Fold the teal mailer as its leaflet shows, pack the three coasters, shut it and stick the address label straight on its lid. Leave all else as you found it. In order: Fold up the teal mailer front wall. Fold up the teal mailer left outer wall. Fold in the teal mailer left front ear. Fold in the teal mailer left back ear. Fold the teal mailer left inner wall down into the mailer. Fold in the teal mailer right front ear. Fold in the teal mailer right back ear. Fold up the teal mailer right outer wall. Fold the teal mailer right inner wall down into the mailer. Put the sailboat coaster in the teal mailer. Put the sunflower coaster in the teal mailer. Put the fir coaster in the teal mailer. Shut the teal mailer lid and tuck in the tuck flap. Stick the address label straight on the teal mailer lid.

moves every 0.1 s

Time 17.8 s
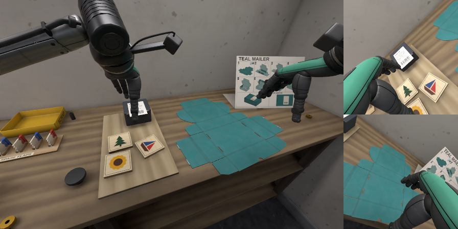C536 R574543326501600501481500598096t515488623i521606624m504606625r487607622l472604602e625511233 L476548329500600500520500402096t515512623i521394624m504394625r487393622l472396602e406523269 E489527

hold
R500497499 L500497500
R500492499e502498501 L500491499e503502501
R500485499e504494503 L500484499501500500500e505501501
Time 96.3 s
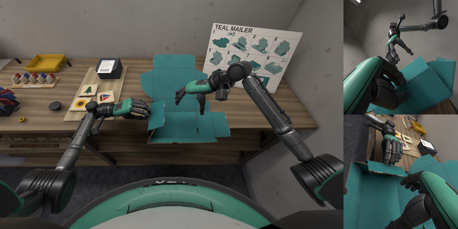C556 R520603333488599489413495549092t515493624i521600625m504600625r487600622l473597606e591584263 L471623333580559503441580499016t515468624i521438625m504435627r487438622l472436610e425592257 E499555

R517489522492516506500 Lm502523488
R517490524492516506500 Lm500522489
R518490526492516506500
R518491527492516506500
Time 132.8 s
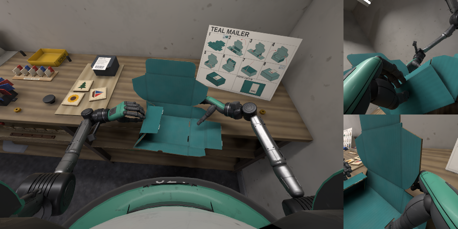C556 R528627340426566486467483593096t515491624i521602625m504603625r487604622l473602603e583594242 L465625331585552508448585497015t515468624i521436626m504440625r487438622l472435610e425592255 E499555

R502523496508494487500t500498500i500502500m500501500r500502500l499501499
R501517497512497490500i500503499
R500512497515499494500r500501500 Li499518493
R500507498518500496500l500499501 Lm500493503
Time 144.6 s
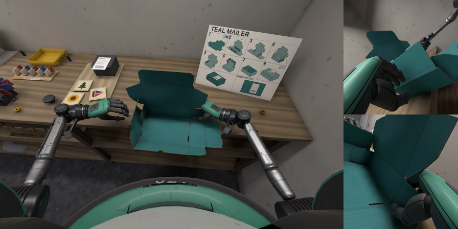C556 R528635344442580517442445561021t520534622i521572625m504568625r488565622l473567609e579596242 L447622332571569515432572486022t515472624i521434625m504435625r487434622l473433610e414590247 E499555

R501503518500498500500
R501504516500498500500
R500506511
R500508505
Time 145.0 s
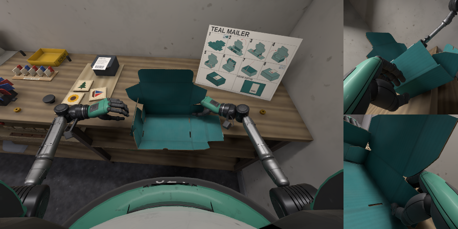C556 R528635349441580515441445559021t521534622i521572625m504568625r488565622l473567609e577595249 L447623332571569515432572486022t515472624i521434625m504435625r487434622l473433610e414590247 E499555

R500508501
hold
hold
L508502499500505495500
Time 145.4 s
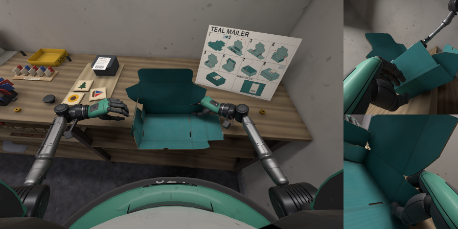C556 R528636350442580515441445559019t521536621i521572625m504568625r488565622l473567609e577595250 L447622332571569515432572486022t515472624i521434625m504435625r487434622l473433610e414590247 E499555

L517502496501510491500
L521501498501512492500
L520498500500510496500
L520497502500508498500
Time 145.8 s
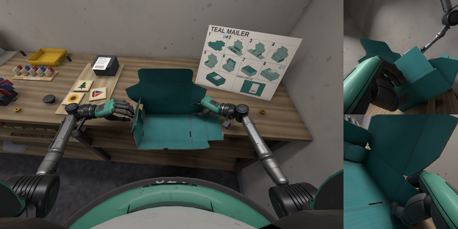C556 R528636350442580515441445559019t521536621i521572625m504568625r488565622l473567609e577595250 L454622331578562505438579496022t515472624i521435625m504435625r487434622l473433610e417590254 E499555

L519497502500506499500
L519498503500505500500
L518500503
L512502502500502500500m500499500
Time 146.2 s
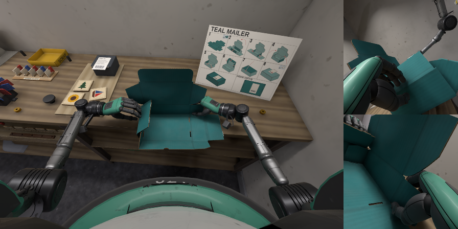C556 R528636350442580515441445559019t521536621i521572625m504568625r488565622l473567609e577595250 L462621331579561499439579501022t515472624i521435625m504436625r487434622l473433610e421590257 E499555

L506504501
L502507501499501500500
L501510501m500498501
L501509501
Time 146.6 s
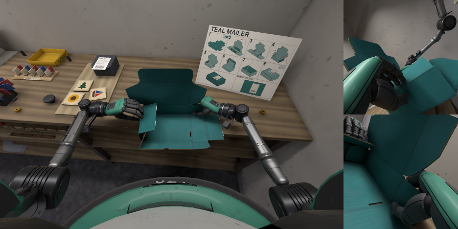C556 R528636350442580515441445559019t521536621i521572625m504568625r488565622l473567609e577595250 L463623331579561498439579501023t515472624i521435625m504433625r487434622l473433610e422590259 E499555

L501506501500500501500
Li500501500m500503500
L501503501i500502500
Lm500504500
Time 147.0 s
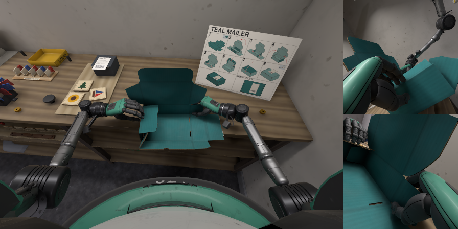C556 R528636350442580515441445559019t521536621i521572625m504568625r488565622l473567609e577595250 L463624331579561499439579502024t515472624i521434626m504432626r487434622l473433610e422590259 E499555

L502505501m500505500
L502507501m500505500
L502507501i500502499
Lm500506499
Li501503499m500507499
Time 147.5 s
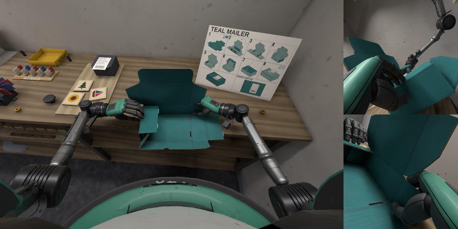C556 R528636350442580516441445559019t521536621i521572625m504568625r488565622l473567609e577595250 L463624331580560499440580502024t515472624i521434625m504432626r487434622l473433610e422590260 E499555

hold
Rt496492502 Li500504500m500508499
R500502501t499497501
R500498501t500499500i500501500r500501500l500501500 Lm500508498
R503493502t500498500i500502500m500502500r500502500l500502500 Li500504499m500509498
R506489502t500498500i500503500m500503500r500503500l500503500
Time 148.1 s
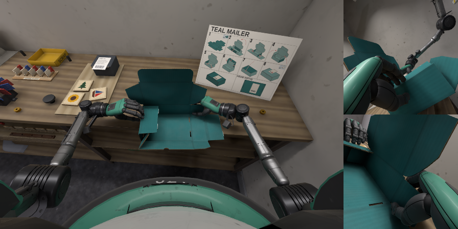C556 R528635349442580515441446560021t521534622i521573625m504569625r488566622l473568609e578595249 L464624331580560498440580502023t515472624i521434626m504433626r487434622l473433610e422590259 E499555

R510487503t500498500i500503500m500504500r500503500l500503500 Lm500509498
R512488503t499491501i500506500m500507500r500507500l500507500 Lm500509497
R514487503t496482502i500513500m500511500r500511500l500516500 Lm500510497
R516487502t495476502i500516500m500515500r500518500l500519499 Li499503499
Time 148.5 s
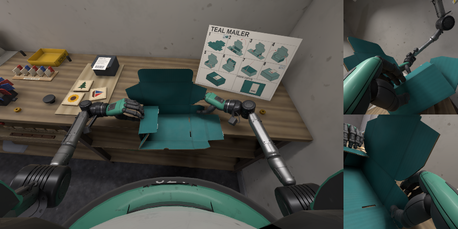C556 R533629350442580516441445559038t520526623i521581625m504577625r487574622l473577610e581594249 L464624331580560498440580502023t515472624i521435626m504433626r487434622l473433610e422590259 E499555

R521486502t496475502i500517500m500517500r500516501l500519497
R525487502t498480501i500515500m500517500r500517500l500514496 Lm500510497
R531487502t498486500i500509500r500513499 Li500503499
R533487500501500500500i500502500 Lm500511497
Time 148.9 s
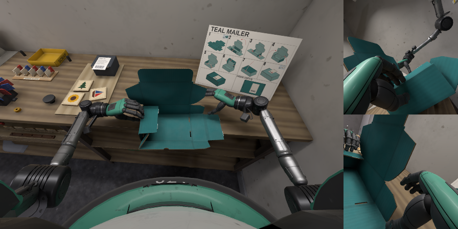C556 R543624350442580516441445559085t516498625i521601625m504597625r487595622l473598606e586592249 L464624331580560498440580502023t515472624i521435625m504433626r487434622l473433610e422590259 E499555

R523487498504498496500i500497500
R506488495508496493500t500499500 Lm500511496
R494488488512495490500i500499500
R488488482514495489500
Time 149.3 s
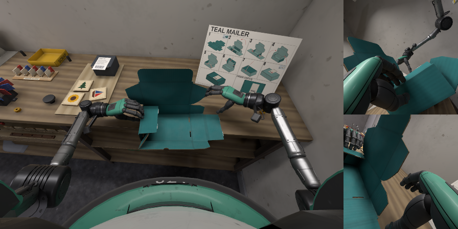C556 R548618348448583522434445551088t515495624i521598625m504599625r487599621l473598605e590591245 L464624331580560498440580502023t515472624i521435625m504433625r487434622l473433610e422590259 E499555

R484488476514495488500 Lm500512497
R481489471514494488500
R477489468514494489500
R475490466514494489500i502502500 Li500502500
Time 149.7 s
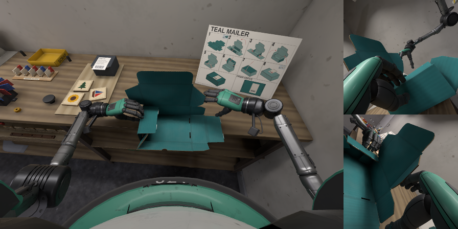C556 R541614337460584536422448534087t515495624i520597626m504599625r487599621l473598605e592590232 L463624331580560498440580502022t515472624i521436625m504434625r487434622l473433610e422590259 E499555

R474492466513493490500
R473494466512491492500i502505499
R469495466507488498500i503506499 Li500501500m500512496
R465495466503484503500i502507499
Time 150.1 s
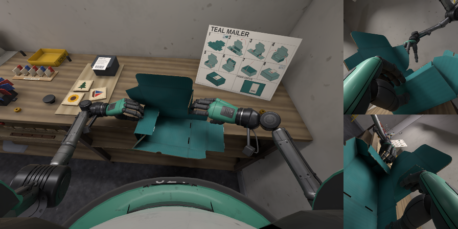C556 R531610323464582545413453517087t515495624i521598626m503597625r487599621l473598605e593589221 L463624331580560498440580502021t515472624i521437625m504435626r487434622l473433610e422590260 E499555

R460496467500483506500i501504499 Li500500501
R458497468500483507500i499500500 Li500499501
R455498470499484506500i499498500r500502500
R454498471499484506500i499497500
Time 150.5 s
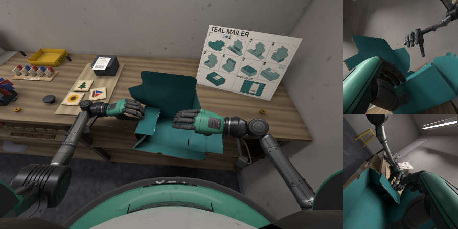C556 R513609308448578535416446496089t515495624i521600625m504599625r487599622l473598605e591590220 L464624331580560498440580502022t515472624i521435626m504434626r487434622l473433610e422590259 E499555

R453499475500488505500 Lm501512495
R451501477500492503500
R449502480500496502500 Lm501513495
R447503482 Li500500499m500513495
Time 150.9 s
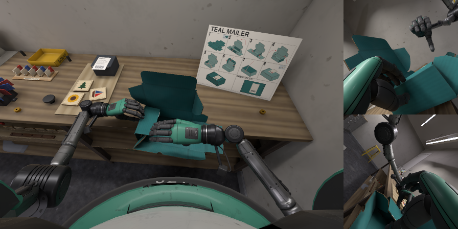C556 R493609298440575528420442486088t515495624i521598625m504599625r487600622l473598605e584593221 L464624331580560498440580502023t515472624i521435626m504434626r487434622l473433610e422590259 E499555

R446505484e470511499
R447506486e466510500 Li500501499m500513494
R451508489e467508501
R457512493500500500500
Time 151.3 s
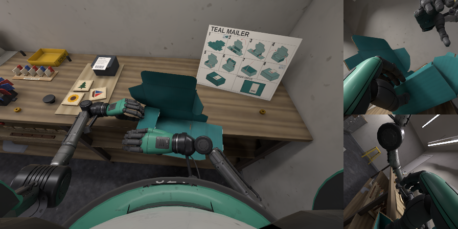C556 R472611291440575528420441485088t515495624i521598625m504599625r487600622l473598605e572597221 L464624331580560498440580502023t515472624i521435625m504434625r487434622l473433610e422590259 E499555

R465520495e485504510 Li500501500m500514495
R473525497e493503513
R486519500
R495508501
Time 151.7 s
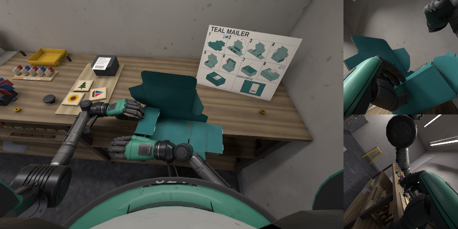C556 R460619290440575528420442485088t515495624i521598625m504599625r487600622l473598605e567598224 L464624331580560498440580502023t515472624i521435625m504434625r487434622l473433610e422590259 E499555

Li500501501m501514495
R500501501
R499503502
R491513504499503500500e500501508
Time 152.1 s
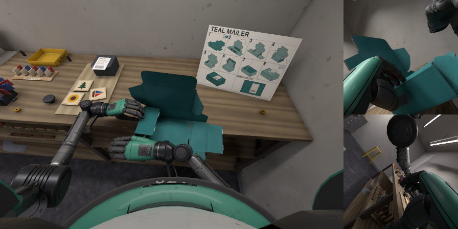C556 R460620290440575528420441485088t515495624i521598625m504599625r487600622l473598605e567598224 L464624331580560498440580502023t515472624i521435626m504434625r487434622l473433610e422590259 E499555

R483522507499506500500e499501514 Lm500515495
R484522508500507499500e497501512
R490513509500507500500e497501507 Li500501499
R496502511e502501510
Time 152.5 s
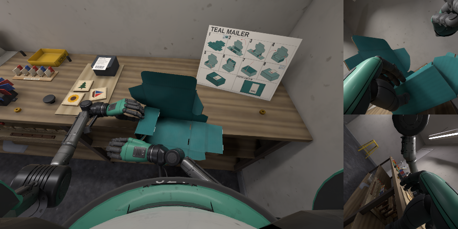C556 R454627293443575533419441493088t515495624i521598625m504599625r487600622l473598605e566599229 L464624331580560498440580502022t515472624i521435626m504434625r487434622l473433610e422590259 E499555

R500494513e506500516
R502488513e505499515
R502487511499499500500
R502489510497498499500 Lm501515495
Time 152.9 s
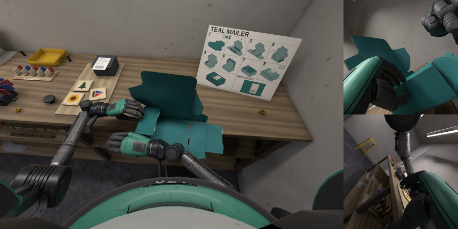C556 R455624297443575533419441494088t517495624i521598625m504599625r487600622l473598605e568599234 L464624331580560498440580503022t515472624i521435625m504434625r487434622l473433610e422590259 E499555

R502491511496497499500t498500500
R502492513496497500500
R502493513496497500500t497500500 Lm501515494
R501496509
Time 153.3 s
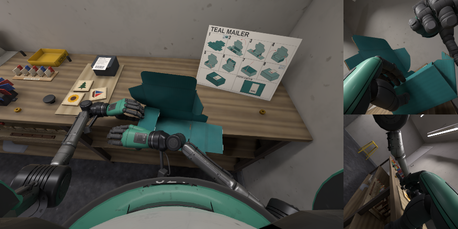C556 R455620301442577527419441494088t517495624i521598625m504599625r487600622l473598605e567599239 L464624331580560499440580502022t515472624i521435625m504435626r487434622l473433610e422590259 E499555

hold
Rt497500500
Rt496500500
hold
R500500504499498500500 Li499501500
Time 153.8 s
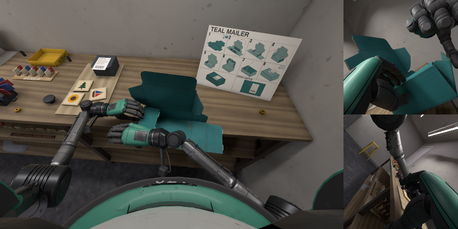C556 R456620301442577526419441494089t515494625i521598625m504599625r487600622l473598605e567599240 L464624331580560499440580502022t515472624i521435625m505435625r487434622l473433610e422590259 E499555

R500499507497497500500
R500498510497497500500
R500498510497497500500 Lm500514494
R500499509497497499500 Li500501500
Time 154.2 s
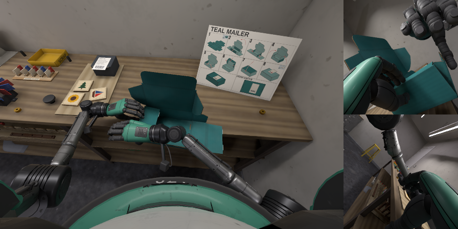C556 R456619303441578521419441494089t515494625i521598625m504599625r487600622l473598605e567598244 L464624331580560499440580502022t515472624i520435625m505435625r487434622l473433610e422590259 E499555

R500499509497497500500t497501499
R500500507498498500500 Li501501500m500514494
hold
hold
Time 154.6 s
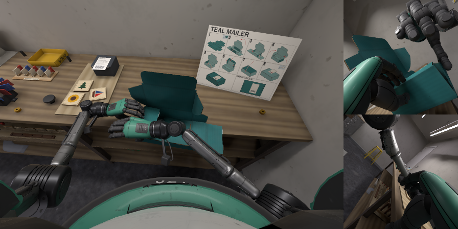C556 R456619305441579517419442494087t515496624i521598625m504599625r487600622l473598605e566598247 L464624331580560499440580502022t515472624i521435625m504435625r487434622l473433610e422590260 E499555

hold
L500505500m500514495
L500503500
Rt497499500
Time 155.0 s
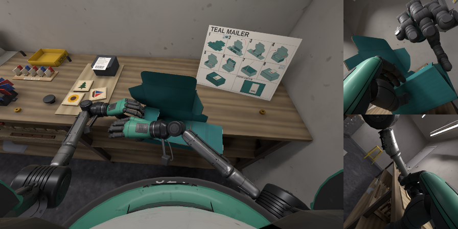C556 R456619305442579517419442494087t515496624i521598625m504599625r487600622l473598605e566598247 L464623331580561499439580502021t515472624i521436625m504437624r487434622l473433610e422590259 E499555

Rt498498500
Li500499500
Lm500511496
Lm501510496
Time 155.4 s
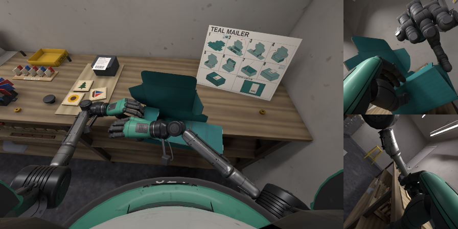C556 R456619305442579517419442494089t514495624i521598625m504599625r487600622l473598605e566598247 L464623331579561499439579502021t515472624i521435625m503437624r487434622l473433610e422590259 E499555

R500501504 Lm501510497
R500501507e502499508 Lm501509497
R501501508e502498509
R501501508 Lm500508497
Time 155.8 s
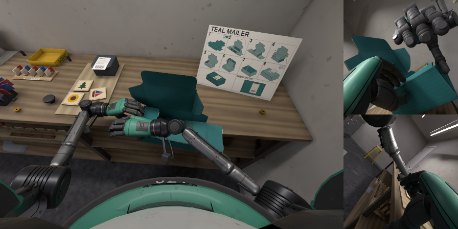C556 R456619307442579517419442494088t515495624i521598625m504599625r487600622l473598605e567598249 L464623331579561499439579502021t515472624i521435625m504437624r487434622l473433610e422590259 E499555

hold
Lm500508498
Lm501507498
hold
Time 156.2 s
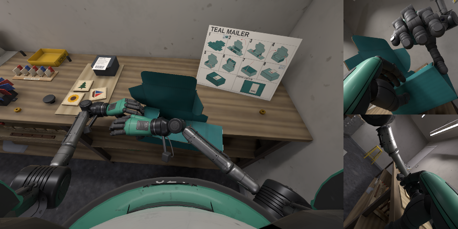C556 R456619308441579517419442494088t516495624i521598625m504599625r487600622l473598605e567597249 L464624331579561499439579502021t515472624i521435625m504436625r487434622l473433610e422590259 E499555

hold
L501506500
L501508500m500507498
R502501504500498500500t496500500 L501508502499498501500
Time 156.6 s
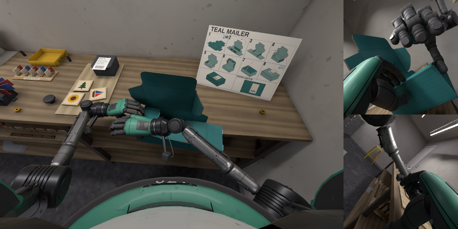C556 R456619308441579517419442494088t516495624i521598625m504599625r487600622l473598605e567597250 L464624331580561499439580502023t515472624i521434626m504434625r487434622l473433610e422590259 E499555

R503500506500497500500 L501507504499497501500
R504500508500496500500 L502507506499496501500
R504500507500495500500 L501506506499496502500i499502500
R505500507500495500500t496498499 L501506505498496502500m500511497
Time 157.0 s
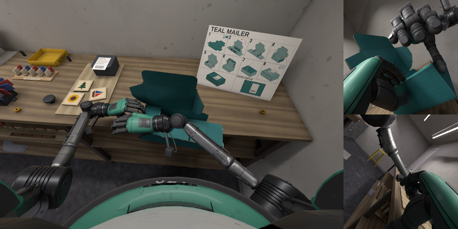C556 R458619309441579513420442489087t515496625i521598625m504599625r487600622l473598605e567597252 L465624333579561503439579499024t515472624i521433626m504432626r487434622l473433610e423590259 E499555

R505500507500496500500 L501506505498496501500i500503499
R504500507500496500500t496497499 L501506505499495501500i500504499m500512496
R503500506500496500500 L500506504499495501500
R502500505 L499505503i500504499m501513495
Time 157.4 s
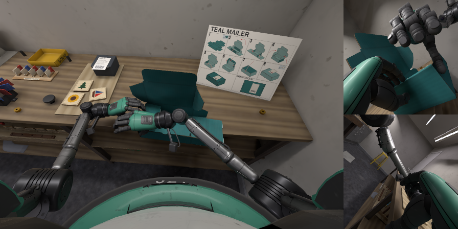C556 R459619311440579510420441485087t515496625i521598625m504599625r487600622l473598605e567596255 L465625335580560507440580495024t515472624i521433626m504432626r487434622l473433610e423591257 E499555

Rt497497499 Li500504499
Li500505499m501513495
Lm500513495
R500500501 Lm500514495
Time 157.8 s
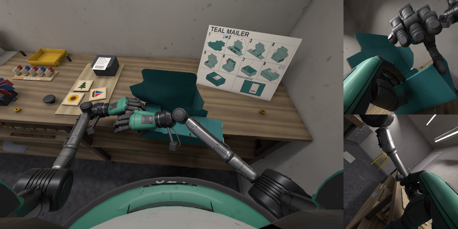C556 R459619312440579510420441485087t515496625i521598625m504599625r487600622l473598605e566596256 L465624336580560507440580495023t515472624i521434625m504433626r487434622l473433610e423591257 E499555

R498497494500503500500t496496499
R496493487500507499500 Lm500514495
R498489487500511496500 L499506500
R502487492500514493500t501501500
